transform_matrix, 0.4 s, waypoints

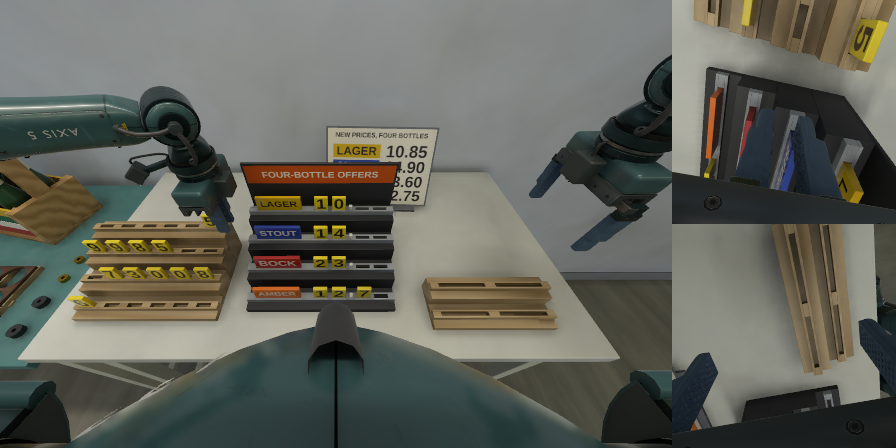R 387 -372 245, 1 -1 -100, -100 0 -1, 110. L 430 220 181, 1 0 -100, 100 0 1, 17. Base. Head 0 48. Camera 108 0 531, 67 0 -74, 0 -100 0
right matrix: 0.004 -1.000 0.006 0.387 -1.000 -0.004 -0.009 -0.372 0.009 -0.006 -1.000 0.245; gripper: 0.110
left matrix: 0.002 1.000 0.005 0.430 1.000 -0.002 -0.004 0.220 -0.004 0.005 -1.000 0.181; gripper: 0.017
base: 0.000 0.000 0.000
head: 0.000 0.836

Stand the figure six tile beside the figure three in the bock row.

right matrix: 0.004 -1.000 0.006 0.387 -1.000 -0.004 -0.010 -0.372 0.010 -0.006 -1.000 0.245
left matrix: 0.002 1.000 0.005 0.384 1.000 -0.002 0.004 0.362 0.004 0.005 -1.000 0.148; gripper: 0.022
